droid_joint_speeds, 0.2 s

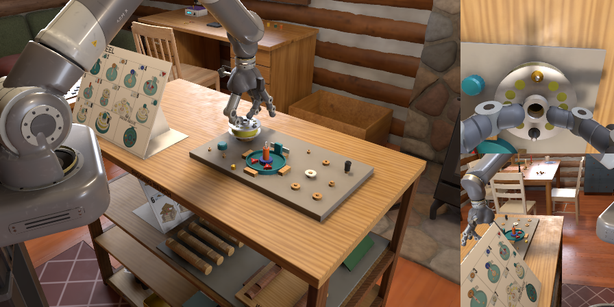R joints -26 47 5 83 -20 59 -8, 611 318 80, 0 1 -100, 90 43 0, 23, tips 0 -26 158, 30 101 173, 0 20 160, -30 101 174. Torso joints 812. Base. Camera 159 -704 629, 31 80 -51, 93 -38 -2

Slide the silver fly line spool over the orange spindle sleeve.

[0.05, -0.22, 0.00, 0.06, -0.03, 0.19, -0.11, 0.95, 0.000, 0.006, 0.000, 0.000, -0.007, 0.005, 0.000, 0.000, 0.000, 0.000, 0.000, 0.000, 0.000, 0.000, 0.000, 0.00]
